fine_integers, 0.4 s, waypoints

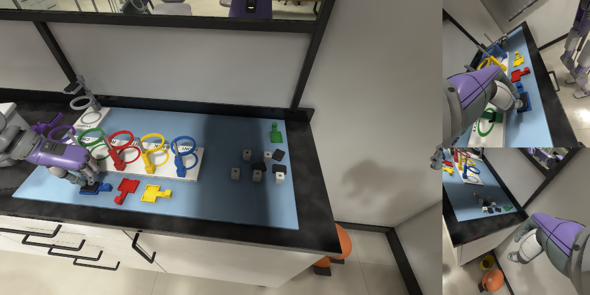R 346 -372 201, 0 0 -100, 84 54 0, 17, tips 15 25 125, 15 69 126, 6 44 74, -10 40 66. L 347 383 43, 0 0 -100, -27 96 0, 0, tips 15 -36 125, 16 -56 125, 6 -43 75, -10 -40 66. Base. Head 6 49. Camera 106 8 496, 65 7 -75, 10 -99 0
34565,-37175,20135,-15078,-27540,1,1651,1490,2483,12489,1511,6875,12563,622,4395,7436,-992,4032,6595,34727,38309,4328,4282,-31116,-48,0,1499,-3616,12468,1612,-5568,12506,649,-4334,7467,-981,-4011,6614,0,0,0,1036,8526

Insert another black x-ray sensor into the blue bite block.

34571,-37191,20104,-15104,-27440,-64,1645,1497,2461,12491,1494,6902,12562,615,4391,7425,-990,4032,6605,34676,38404,3128,4288,-31121,-47,0,1493,-3710,12484,1550,-5641,12586,646,-4333,7476,-982,-4042,6574,-1,-37,3,1021,8499
